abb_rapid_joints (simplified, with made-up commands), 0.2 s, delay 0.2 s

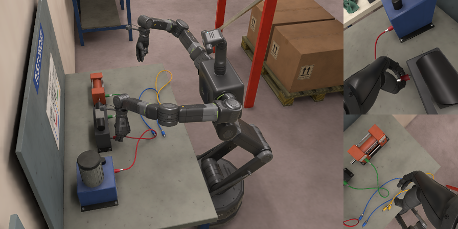R joints 137 76 -102 104 -71 105 -65, 389 -352 1113, 4 69 -73, 19 -72 -67, 32, tips 15 23 124, 24 70 126, 6 70 126, -10 41 66, -21 39 59. L joints 105 7 -111 62 -89 89 -26, 603 65 905, 22 -28 -93, 8 -95 31, 11, tips 14 -32 124, 23 -58 125, 6 -57 125, -11 -43 56, -22 -42 50. Torso joints 247. Base. Camera 619 1408 2264, -17 -72 -67, -97 22 1
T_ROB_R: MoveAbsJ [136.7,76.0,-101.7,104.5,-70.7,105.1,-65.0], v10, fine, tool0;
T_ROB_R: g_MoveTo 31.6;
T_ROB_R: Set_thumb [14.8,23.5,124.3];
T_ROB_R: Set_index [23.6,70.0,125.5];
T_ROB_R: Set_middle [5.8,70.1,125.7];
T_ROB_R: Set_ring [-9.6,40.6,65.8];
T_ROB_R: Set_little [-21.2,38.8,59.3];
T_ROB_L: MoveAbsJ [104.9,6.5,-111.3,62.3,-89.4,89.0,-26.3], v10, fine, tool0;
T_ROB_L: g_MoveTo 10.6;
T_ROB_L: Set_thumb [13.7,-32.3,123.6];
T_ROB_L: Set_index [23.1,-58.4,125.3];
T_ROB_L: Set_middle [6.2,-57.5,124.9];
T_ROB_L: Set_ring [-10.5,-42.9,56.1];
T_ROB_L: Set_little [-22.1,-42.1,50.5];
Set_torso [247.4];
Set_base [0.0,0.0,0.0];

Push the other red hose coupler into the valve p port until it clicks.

T_ROB_R: g_MoveTo 31.4;
T_ROB_R: Set_thumb [15.0,22.7,124.1];
T_ROB_R: Set_index [23.1,70.0,125.5];
T_ROB_R: Set_middle [5.3,69.8,125.7];
T_ROB_R: Set_ring [-9.6,40.6,65.9];
T_ROB_R: Set_little [-21.0,38.9,58.9];
T_ROB_L: MoveAbsJ [105.3,7.4,-111.3,64.7,-89.8,88.6,-24.4], v50, fine, tool0;
T_ROB_L: g_MoveTo 0.0;
T_ROB_L: Set_thumb [19.9,-52.7,115.9];
T_ROB_L: Set_index [21.5,-48.3,121.4];
T_ROB_L: Set_middle [5.8,-47.3,120.2];
T_ROB_L: Set_ring [-10.7,-43.1,56.1];
T_ROB_L: Set_little [-21.7,-42.1,50.3];
Set_base [-0.1,0.0,0.0];
